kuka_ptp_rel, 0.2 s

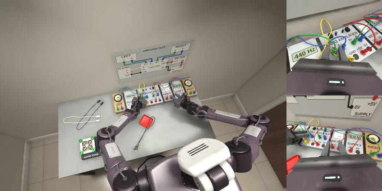R joints 40 61 -81 104 9 -29 -109, 573 -208 968, 81 22 -55, 26 -97 0, 27. L joints 58 19 -108 57 5 -12 -95, 668 16 872, 69 -43 -58, -54 -84 -1, 27. Torso joints 873. Base. Camera 96 163 2067, 44 -12 -89, -25 -97 0

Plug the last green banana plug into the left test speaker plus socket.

L: PTP_REL {A1 0.05, A2 0.14, A3 0.05, A4 0.11, A5 -0.16, A6 0.30, A7 0.12}
L: GRIP(0.0)
